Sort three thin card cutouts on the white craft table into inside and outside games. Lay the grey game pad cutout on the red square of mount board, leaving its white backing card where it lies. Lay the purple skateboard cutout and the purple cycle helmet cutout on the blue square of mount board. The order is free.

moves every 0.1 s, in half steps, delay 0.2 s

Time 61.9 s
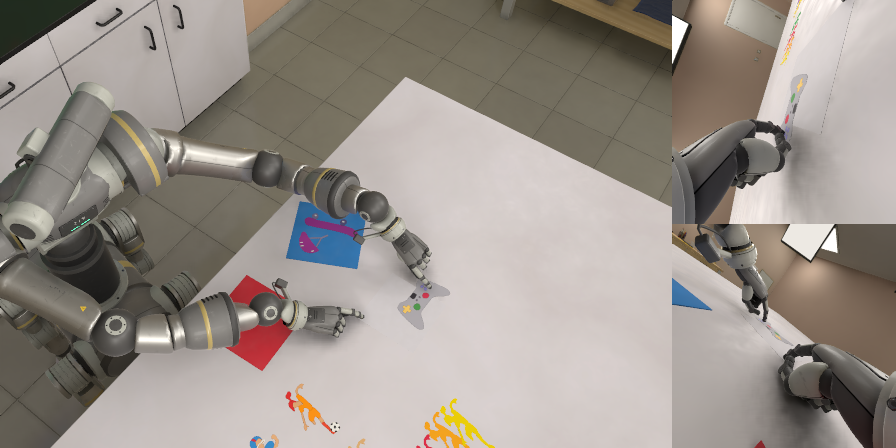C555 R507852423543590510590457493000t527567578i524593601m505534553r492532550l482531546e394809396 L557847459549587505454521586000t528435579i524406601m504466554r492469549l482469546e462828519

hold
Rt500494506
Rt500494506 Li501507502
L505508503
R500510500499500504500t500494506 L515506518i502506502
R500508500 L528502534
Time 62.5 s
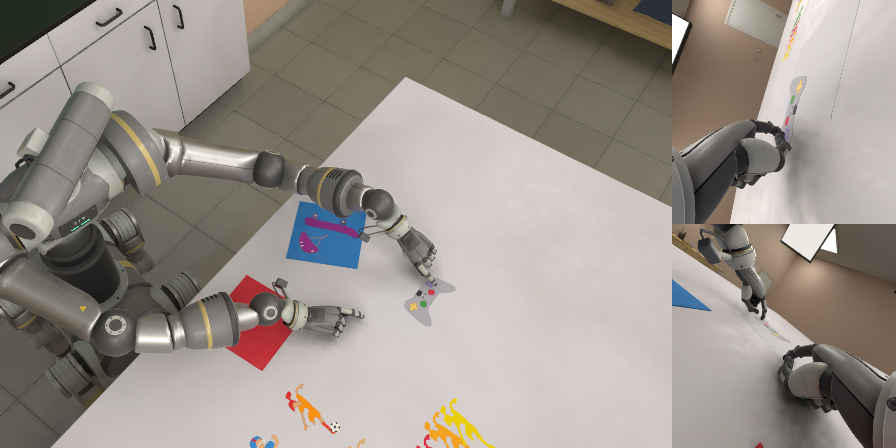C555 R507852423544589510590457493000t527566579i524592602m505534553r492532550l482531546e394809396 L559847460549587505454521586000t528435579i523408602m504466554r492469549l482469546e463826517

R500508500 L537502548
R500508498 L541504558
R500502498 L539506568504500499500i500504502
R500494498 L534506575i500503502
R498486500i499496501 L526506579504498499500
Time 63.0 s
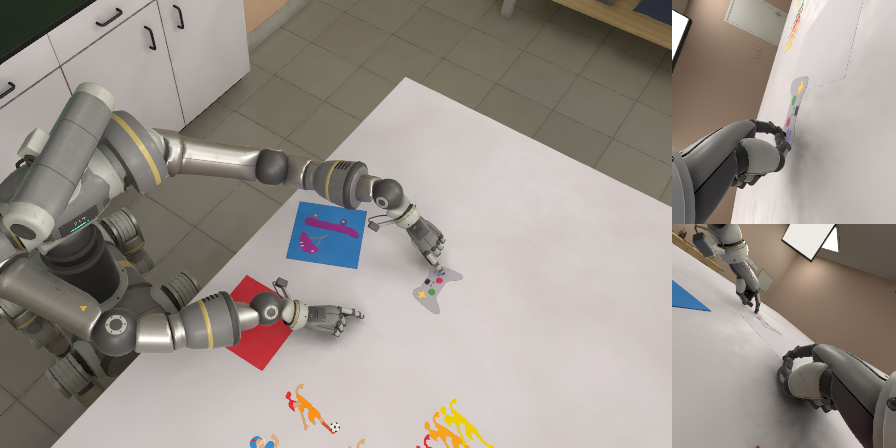C555 R507851423543590510590458493000t527565580i524591602m505534553r492532550l482531546e394808395 L566847469549587505454521586000t528435579i525410603m504466554r492469549l482469546e465823517

R498474498i500498500 L520504580504498499500i500504501
R491456495t500504497i501503499 L508504582504500499500i500503501
R478440490t500505495i501505498 L500504581506502497500
R458434479500504500500i501505499 L492504581506506497500i500503500
R440434470500508500500i500503499 L486504580504510497500
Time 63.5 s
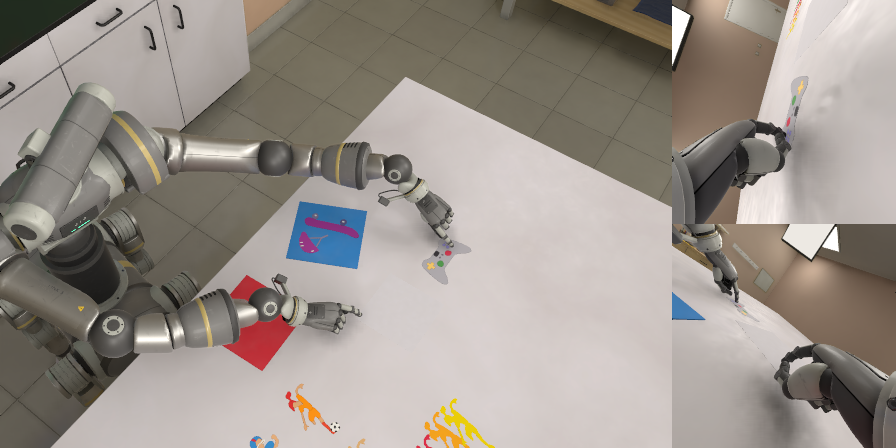C555 R507845422542590509591458494000t527561584i524587603m505534553r492532550l482531546e394805392 L572847490551586507454520586000t528435579i524409603m504466554r492469549l482469546e465819521

R427442464500512500500 L480504581504516497500
R420448461500514500500 L475504579504520497500i501502500
R418456460500516500500e442492435 L471504578504522497500
R416462460500516502500 L469504577504524497500i501501501
R414468460500514502500 L464504573502526498500
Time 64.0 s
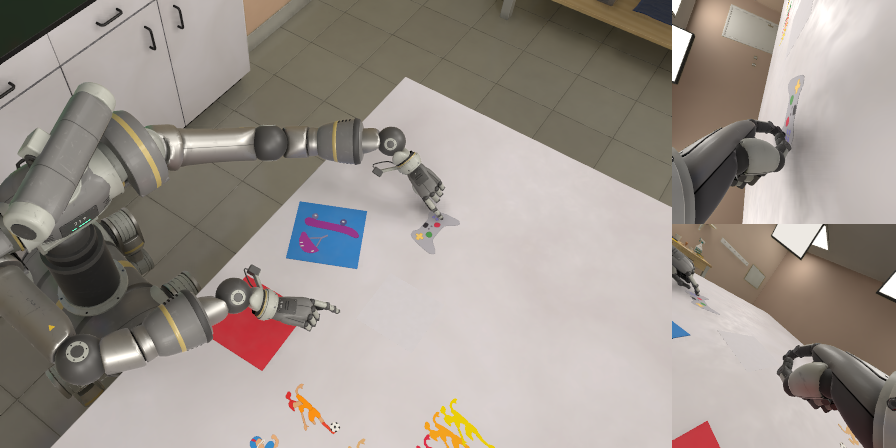C555 R490829415543590506590458486000t527565580i524592602m505534553r492532550l482531546e382798374 L568847511554584503465519592000t528435579i524409602m504466554r492469549l482469546e461817533

R413468458500514500500 L460502570502526498500
R411472459500514500500 L455502569502524498500
R411476459500514502500 L453502567504524497500
R411478457500512502500 L450502564502520498500
R411482457500512502500 L448502562502518498500
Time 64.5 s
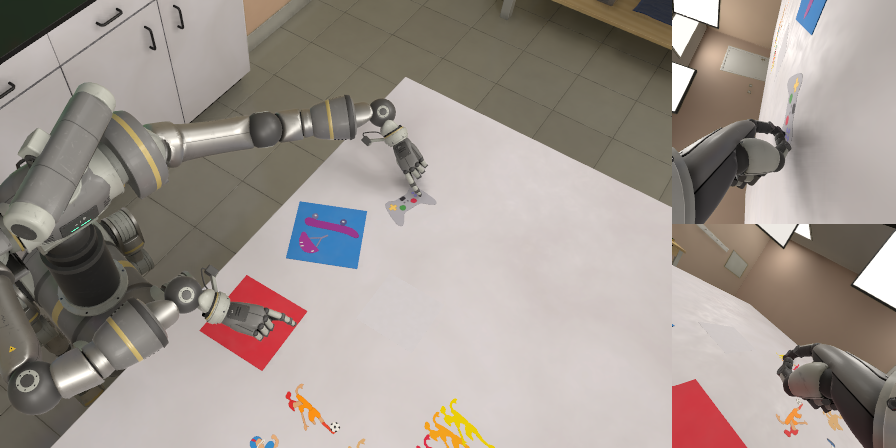C555 R467819403544590500587458474000t527565580i524592602m505534553r492532550l482531546e365795360 L558846530556582491487519597000t528435579i524408602m504466554r492469549l482469546e458814541

R409484457500512502500 L446502560502514498500i501501500
R409486457500510500500 L445502558502512500500
R409488455500508500500 L445502556502508500500
R409490455500508502500 L443502555502506500500
R409492455500506502500 L440502553
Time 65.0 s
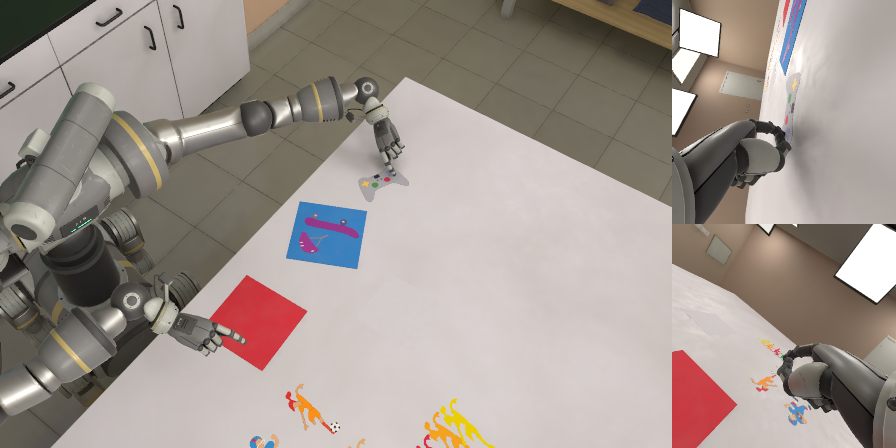C555 R443814392543590495583458465000t527565580i524592602m505534553r492532550l482531546e344792350 L544846546556581483503519598000t528435579i524408602m504466554r492469549l482469546e450814551

R411494459500504500500 L442502553
R420498463 L446502548500500500500i501501500
R438500470 L453502543e459512523
R466500482 L463502533e467508518
L474500523e480506512
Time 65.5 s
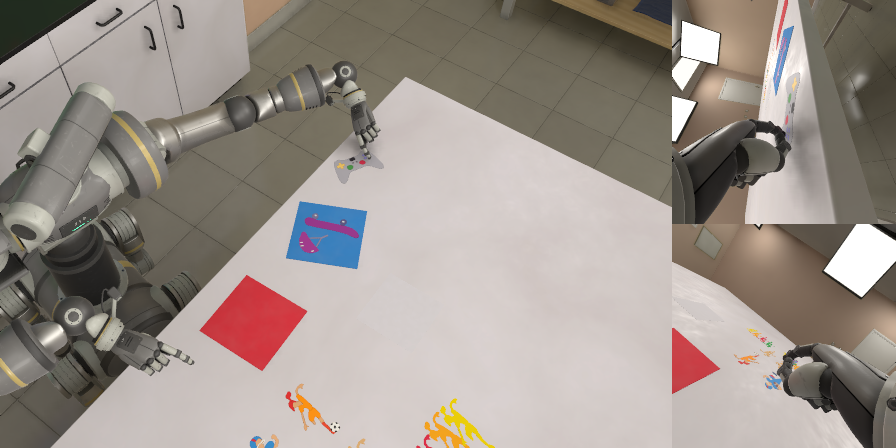C555 R419812381543590493582458461000t527565580i524592602m505534553r492532550l482531546e316791347 L529846560556581482506518598000t528435579i524409602m504466554r492469549l482469546e439820559

R502502500 L488502512500500500500i500500501e489504504
Le494498503
hold
R500502500
hold
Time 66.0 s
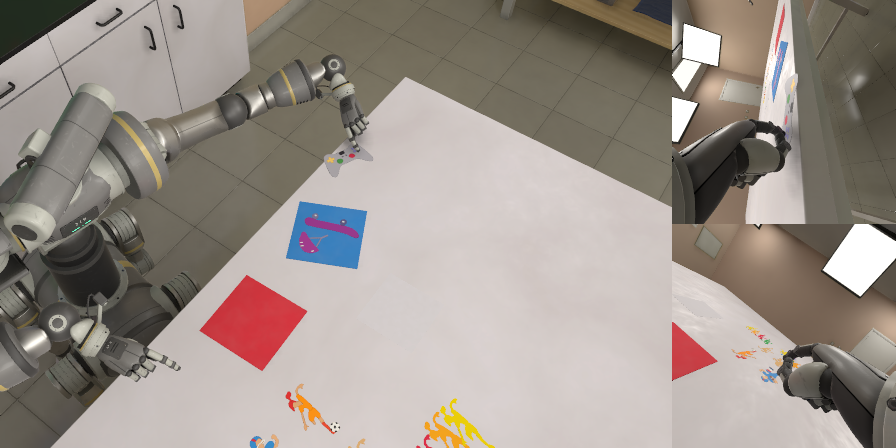C555 R415812378543590493582458461000t527565580i524592602m505534553r492532550l482531546e310791348 L523846565556580482505519598000t528435579i524408602m504466554r492469549l482469546e434821562

Li500500499
hold
L496500503
L489500506
L489500508
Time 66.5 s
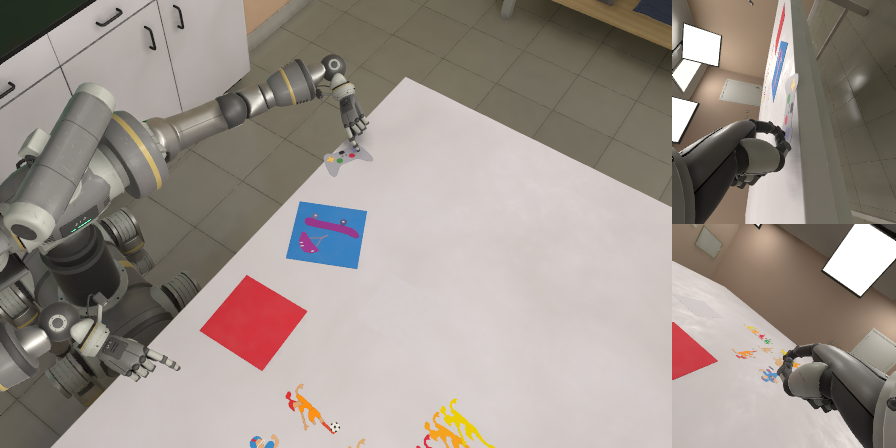C555 R415812378543590493582458461000t527565580i524592602m505534553r492532550l482531546e310791348 L523846565556581482506518598000t528435579i524408602m504466554r492469549l482469546e434821562

L495500505
L500498500
L500492498
L498482500
L496472503498498498500
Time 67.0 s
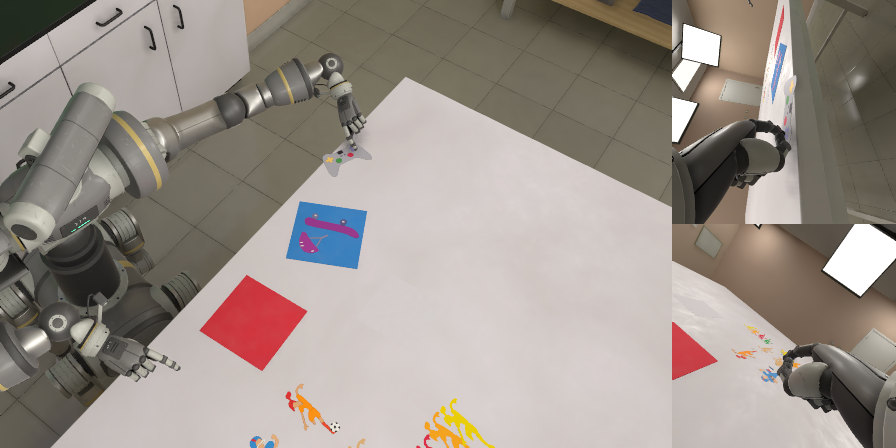C555 R415812378543590493582458461000t527565580i524592602m505534553r492532550l482531546e310791348 L521846566556581482505518598000t528435579i524408601m504466554r492469549l482469546e432821563

L492466503489494498500
L487464506481488495500
L485468509481486495500
L485476509485490497500
L491484504
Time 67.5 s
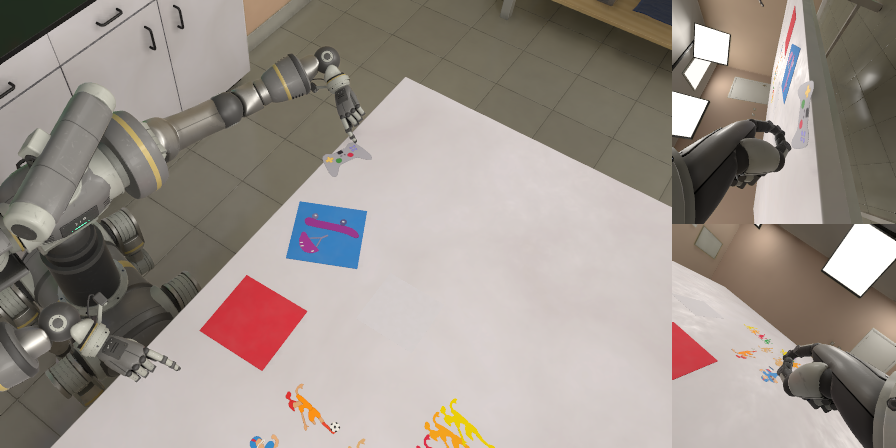C555 R415812378543590493582458461000t527565580i524592602m505534553r492532550l482531546e310791348 L520839567559578479501525597000t528435579i524408601m504466554r492469549l482469546e430822564

L496494501
hold
hold
L498502498
L491508483502502502500
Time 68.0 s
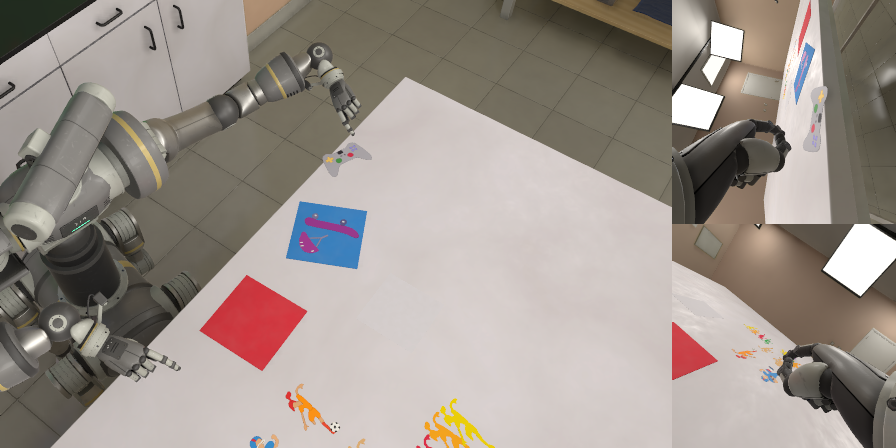C555 R415812378543590493582458461000t527565580i524592602m505534553r492532550l482531546e310791348 L518835568561576476498531595000t528435579i524408601m504466554r492469549l482469546e428824564

L484516468509504503500
L481530461515510503500
L481540463519512503500
L487540474515510503500
L491532485509506503500
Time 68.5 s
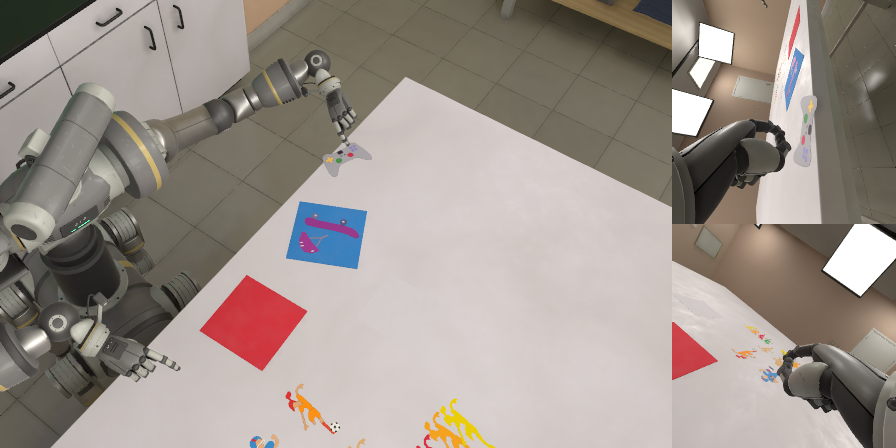C555 R415812378543590493582458461000t527565580i524592602m505534553r492532550l482531546e310791348 L514840562558579480502524597000t528435579i524408601m504466554r492469549l482469546e424828564

L497524494504504501500
L500518498
hold
L498504500
L496502503i501501501
